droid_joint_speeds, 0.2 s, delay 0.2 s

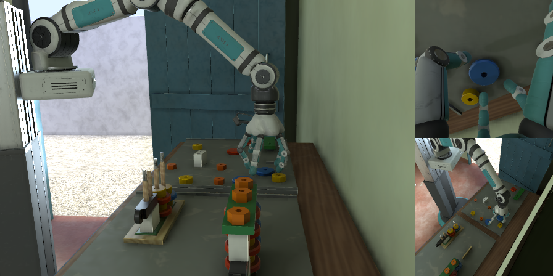R joints 32 65 66 0 48 -12, 629 -349 40, 0 0 -100, 94 -34 0, 74, tips 0 -45 146, 112 -36 129, 26 36 147, -27 36 147, -113 -37 129. Torso joints 771. Base. Camera 213 -1340 358, 24 95 -22, 97 -25 -3

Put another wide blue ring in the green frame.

[0.00, 0.02, -0.01, 0.00, -0.02, 0.00, 0.64, 0.000, 0.000, 0.000, -0.005, 0.000, 0.005, 0.005, 0.006, 0.000, -0.005, 0.006, 0.000, 0.005, 0.000, 0.002, 0.000, 0.000, 0.000, 0.00]
